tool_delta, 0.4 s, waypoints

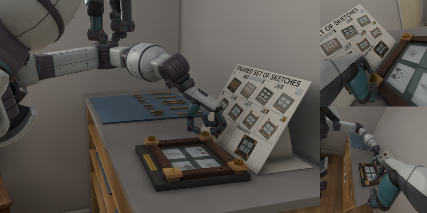R -95 43 682, 0 100 0, 38 0 93, 16, tips 24 32 133, 26 84 135, 8 55 93. L 158 380 1141, 0 100 -2, -98 1 21, 17, tips 24 -32 133, 25 -84 135, 9 -54 92. Base. Camera 427, 0 24 97, 100 0 0

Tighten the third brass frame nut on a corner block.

R500499500500500500501t500500500m500500500 L501503500501497411499t500500500i500500500m500500500 B500500500
